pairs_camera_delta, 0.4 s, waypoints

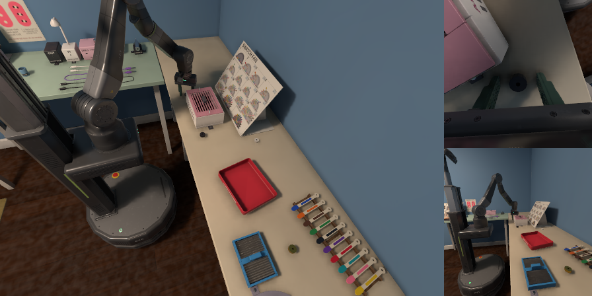R -201 -308 1169, -7 62 78, -99 -12 0, 57. Base. Camera 749, 7 -62 -78

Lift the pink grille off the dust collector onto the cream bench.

position x=+17 y=-42 z=-74 rotation rx=-1.3 ry=+12.6 rz=+15.3
